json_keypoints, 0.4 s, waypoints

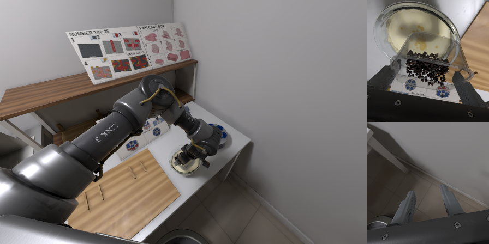R 354 -721 993, 56 0 -83, 0 -100 0, 46. L 491 67 923, 29 35 -89, -77 63 -1, 97. Base. Head 9 43. Camera 132 11 1523, 72 11 -68, 15 -99 0
{"right": {"points": [286.7, -721.1, 1092.3, 354.3, -687.6, 993.4, 354.3, -753.6, 993.0]}, "left": {"points": [456.3, 25.1, 1030.3, 446.2, 103.6, 922.8, 536.7, 29.6, 923.9]}, "base": [0.0, 0.0, 0.000], "head": [0.155, 0.752]}

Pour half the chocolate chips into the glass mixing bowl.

{"right": {"points": [286.5, -719.9, 1093.2, 354.1, -686.6, 994.2, 354.1, -752.6, 993.9]}, "left": {"points": [441.4, 138.6, 1044.0, 450.0, 215.3, 937.7, 519.5, 133.8, 938.4]}, "base": [0.3, 0.0, 0.000]}
